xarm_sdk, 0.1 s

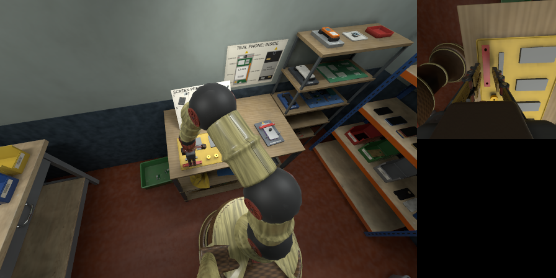R 464 244 57, -1 1 -100, 99 11 -1, 29. Base. Camera 46 187 966, 53 -6 -84, -11 -99 0
arm.set_servo_cartesian([463.9, 244.0, 57.1, -179.7, -0.5, 96.4])
arm.set_gripper_position(189)
base.move(0.0, 0.0, 0.0)

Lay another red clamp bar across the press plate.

arm.set_servo_cartesian([464.0, 244.1, 42.2, -179.9, -0.5, 96.4])
base.move(0.2, 0.0, 0.0)
